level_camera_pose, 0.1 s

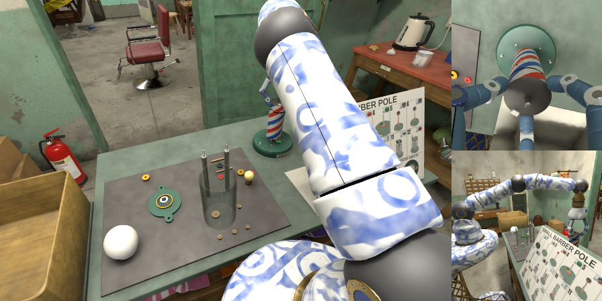R 175 393 693, 2 100 0, 99 -2 12, 50, tips 0 -32 146, 29 17 146, -29 17 146. Base. Camera 589, -1 66 75, 100 1 0
R544598423502600500599498512050t500500500i500500500m500500500 B500500500

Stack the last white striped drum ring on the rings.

R544599423502600500599498512036t500509498i488495497m511494496
